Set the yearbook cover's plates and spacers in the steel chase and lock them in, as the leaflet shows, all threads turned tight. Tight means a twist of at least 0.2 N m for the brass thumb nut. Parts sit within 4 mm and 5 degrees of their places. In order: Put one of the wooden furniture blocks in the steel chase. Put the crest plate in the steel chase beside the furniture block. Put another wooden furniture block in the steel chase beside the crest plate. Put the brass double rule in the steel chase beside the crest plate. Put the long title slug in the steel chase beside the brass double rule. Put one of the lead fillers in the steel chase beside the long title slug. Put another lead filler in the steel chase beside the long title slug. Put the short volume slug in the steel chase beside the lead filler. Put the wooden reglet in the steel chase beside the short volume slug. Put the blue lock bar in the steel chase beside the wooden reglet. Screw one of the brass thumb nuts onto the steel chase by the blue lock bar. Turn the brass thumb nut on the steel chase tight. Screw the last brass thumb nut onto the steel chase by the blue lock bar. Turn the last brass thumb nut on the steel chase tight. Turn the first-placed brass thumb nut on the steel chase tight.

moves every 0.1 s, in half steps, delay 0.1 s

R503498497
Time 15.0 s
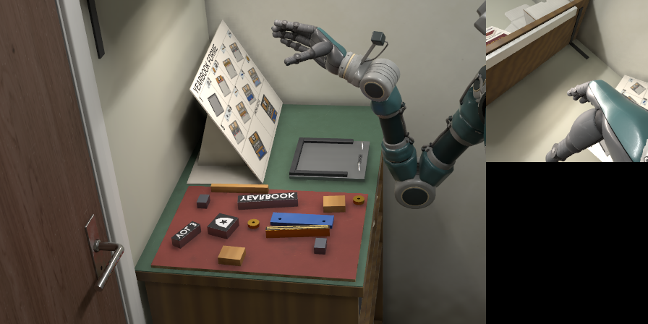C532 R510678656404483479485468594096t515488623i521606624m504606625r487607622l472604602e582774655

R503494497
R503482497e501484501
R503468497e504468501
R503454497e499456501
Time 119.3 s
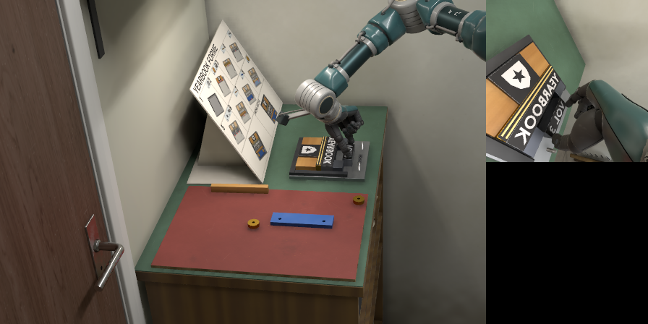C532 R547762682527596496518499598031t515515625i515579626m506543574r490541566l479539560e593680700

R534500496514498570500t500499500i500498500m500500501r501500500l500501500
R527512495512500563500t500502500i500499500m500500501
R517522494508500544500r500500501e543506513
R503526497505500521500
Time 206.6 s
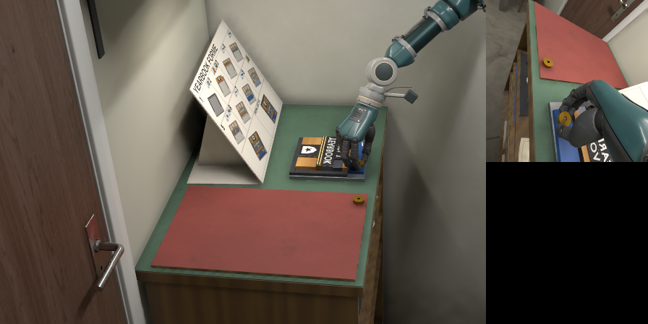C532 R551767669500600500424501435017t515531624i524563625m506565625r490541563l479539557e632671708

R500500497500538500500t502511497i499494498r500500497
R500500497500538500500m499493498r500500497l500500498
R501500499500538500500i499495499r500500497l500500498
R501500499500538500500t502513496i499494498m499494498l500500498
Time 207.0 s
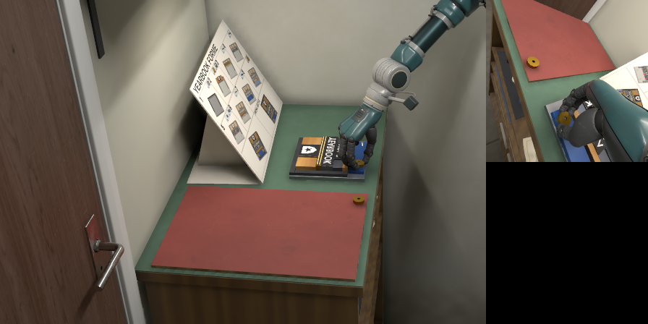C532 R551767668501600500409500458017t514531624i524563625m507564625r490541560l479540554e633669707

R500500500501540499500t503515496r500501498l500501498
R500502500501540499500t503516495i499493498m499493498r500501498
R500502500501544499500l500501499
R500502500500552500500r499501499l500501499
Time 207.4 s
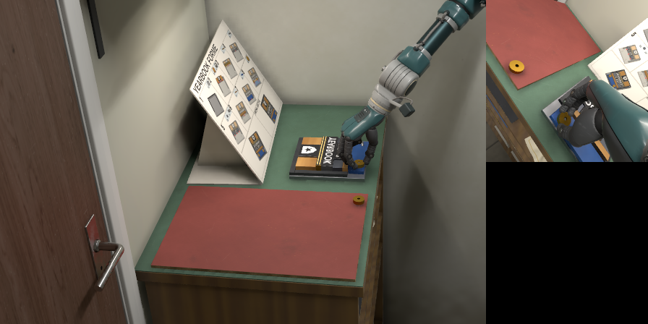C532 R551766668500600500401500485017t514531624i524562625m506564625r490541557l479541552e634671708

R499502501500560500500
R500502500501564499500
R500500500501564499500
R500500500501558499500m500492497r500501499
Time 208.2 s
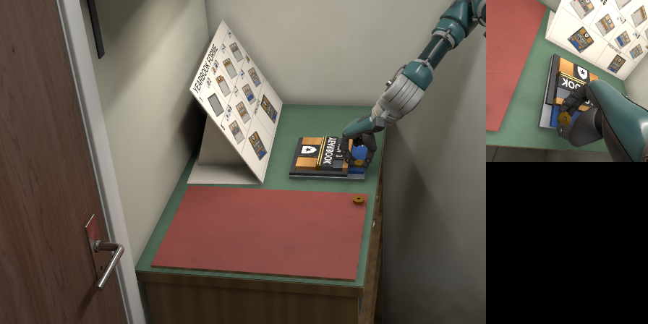C532 R550766668500600500413500549017t514531624i524562625m507564625r490543556l478542551e628682708

R501498501500496500500t501507498i499498499m500497498
R501494501500486500500t500499500i500501500m500501500
R503490500500470500500
R501488499500442500500t500499500i500501500m500502500
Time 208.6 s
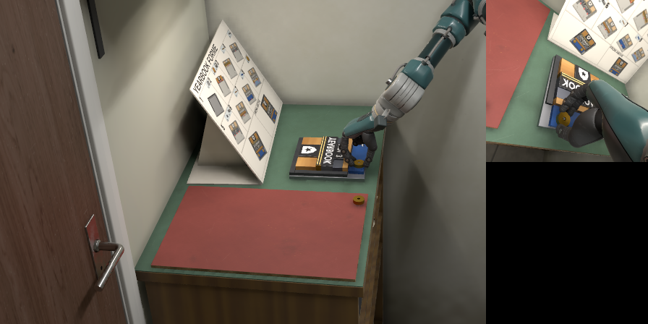C532 R550766668500600500408500540021t515528625i524564625m506565625r490543556l478542551e630679708

R503490497500416497500t499499499i500502500m500503500
R503492497500420500500t499497500i500504500m500504500
R501494499499440501500m500502500
R501496499499454501500t500498500r500500501l500500501
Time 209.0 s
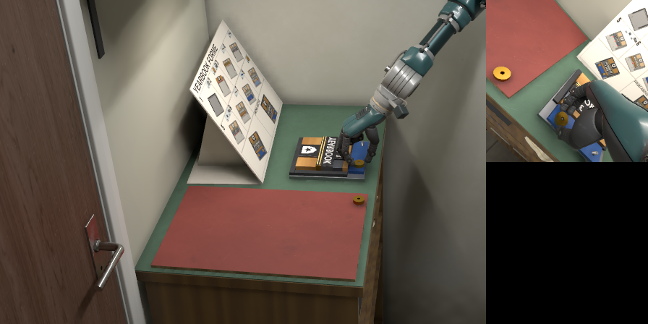C532 R551765669501600500401501489027t514526624i524567625m506569625r490543556l478542551e634670708

R500496497499458501500r500499504l500499504
R501498496500460500500i500501500l500499503
R501500499500462500500t501499500r500498506l501498505
R501500499500462500500r500500504l500500503
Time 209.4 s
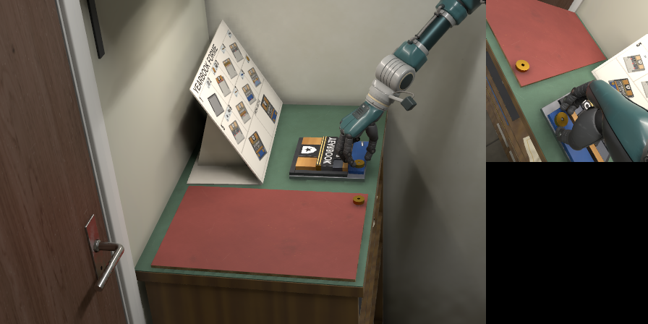C532 R551765669501600500408501460028t515525624i524569625m506569625r490541561l478540555e632667707

R500498497500464500500r500501503l500500503
R501498496499464501500r500500502e492506500
R503498494499464501500
R503500494500464500500l501500501
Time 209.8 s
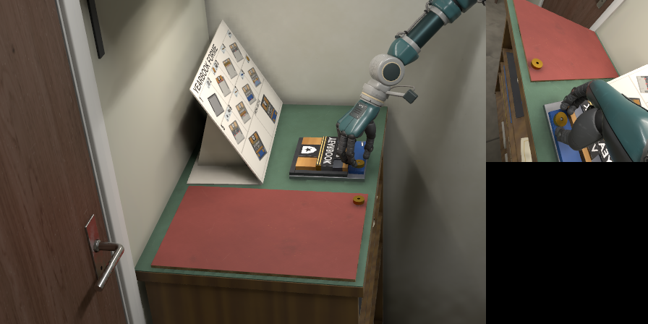C532 R551765669501600500422501438029t515525624i524569625m506569625r490541564l478540558e631667707

R500498494500462500500r500499501
R501500496500440500500
R503500497500410500500r500500501l500499501
R500502497500392500500r500500501
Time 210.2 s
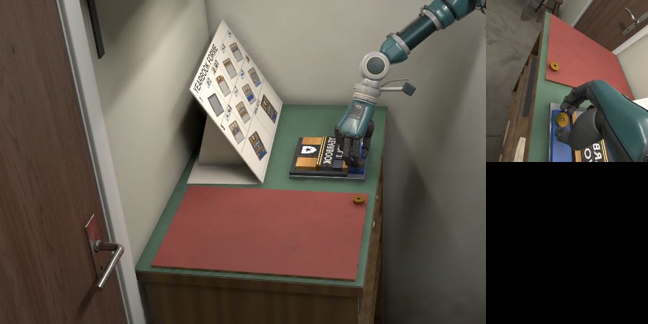C532 R551765669500600501457501410029t515525624i524569625m506569625r490540565l479540559e629678708

R499506499500388500500
R501508499500402500500
R501508499501422499500
R503506500503452500500
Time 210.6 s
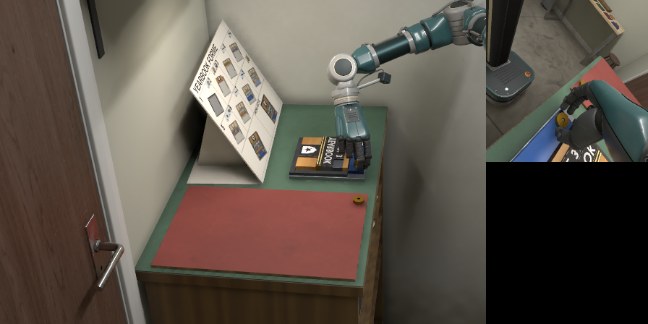C532 R550766668499600499527500404029t515525624i524569625m506569625r490540566l478539559e618699705

R503504500503480500500
R503500500
hold
Rm500499500
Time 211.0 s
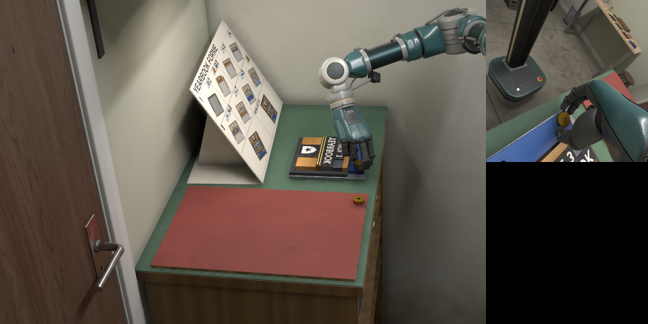C532 R551767669499600500535500407029t515525624i524569625m506569625r490540566l478539559e617701704

R501500499497502497500t500504500i500496500m500495500
R500500500493502496500
R500500500493502499500t500504500i500496500m500495500
R501500499497504500500t500504500i500496500m500495500
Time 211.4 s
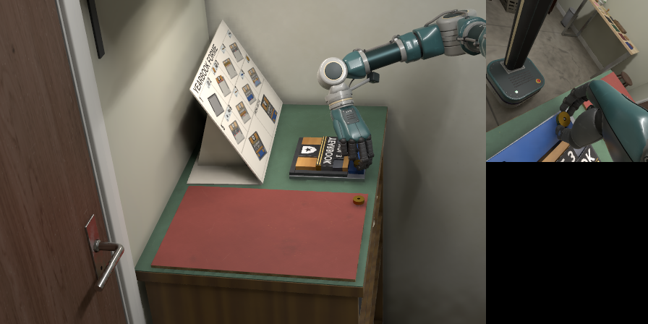C532 R550767669501600496534496406021t515528624i524565625m506564625r490540566l478539559e616702704

R503500500499506499500t500499500i500496500m499500500
R501502501494508497500i500495500m500501499
Rt500503500i499499500m500497499
Rt501515497i498494498m500490497r500500498l501500499
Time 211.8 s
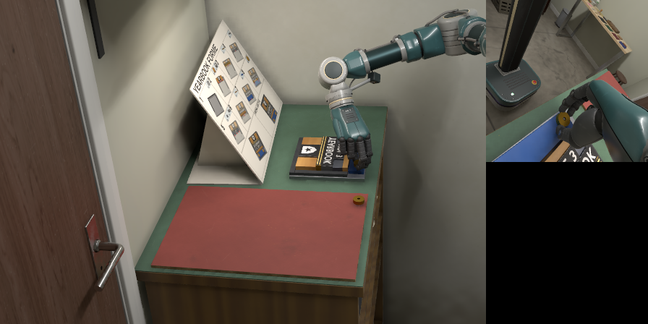C532 R550767669502600493530493405020t515528624i524563626m506564625r490540566l478539559e617702704

R501502499500502500500t503526491i498488495m499486494r500500497l501500497
Rt504530488i498484494m499483493r500500497
Ri498485494r500500497l501500497
R501502499500514500500m499483492r500500497
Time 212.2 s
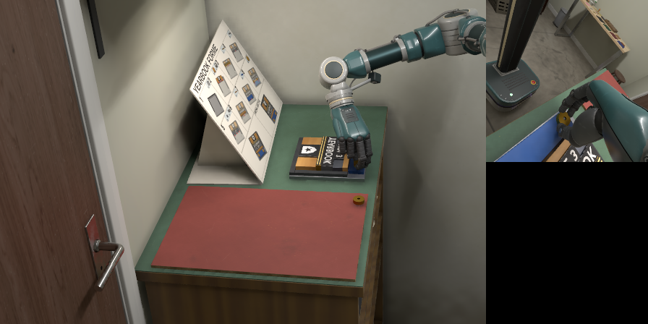C532 R550767669502600493529493405016t515531624i525561625m506563626r490540562l479539556e617702704

R503502497500534500500t503528488r500500497l501501498
R503500497500534500500m500483492r500500497l500500498
R503500497
Rr500501497l500500498
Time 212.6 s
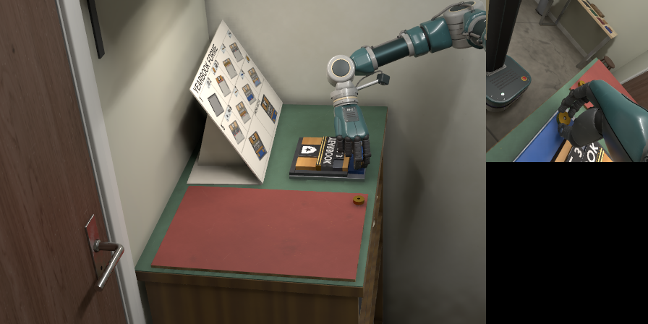C532 R550767669501600493511493401014t513532624i525561625m505562625r490540559l479539554e621697706

hold
hold
R503500497499516501500t506528489r500501499l500501499
R503500497499536501500t505523491i496488496m500486494
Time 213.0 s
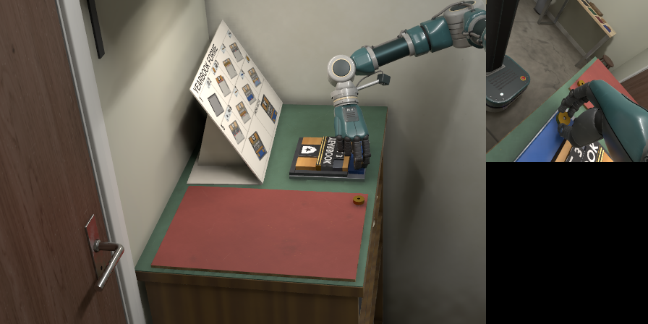C532 R550767669500600493507493401014t513532624i526561625m506562625r490541557l479540552e622696706

R503500497500534500500t506522492i496489496m500487494r499501499l500501499
Rt508525491i496488496m499485494r499501499l500501499
Rt510528489i497487495m499483492r500502499
Rt511529488i497486495
